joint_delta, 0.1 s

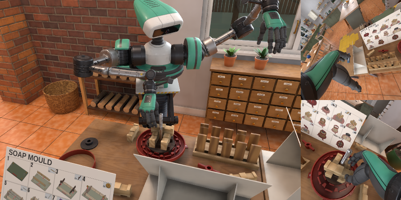R joints 108 38 -100 126 55 -85 118, 457 -33 961, 8 22 -97, 93 -36 0, 36, tips 15 21 124, 24 72 126, 6 72 125, -10 40 66, -21 39 60. L joints 18 117 27 87 114 -89 10, 412 432 1305, 0 0 -100, -100 0 0, 96, tips 15 12 123, 21 -106 124, 4 -106 125, -13 -107 122, -28 -104 102. Torso joints 233. Base. Camera 1321 -72 1598, -86 2 -51, 3 100 -2

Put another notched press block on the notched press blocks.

R498540506451505546419499t499500500i500500500m500500500r500500500l500500500 L500501500500500500500500 B500500500
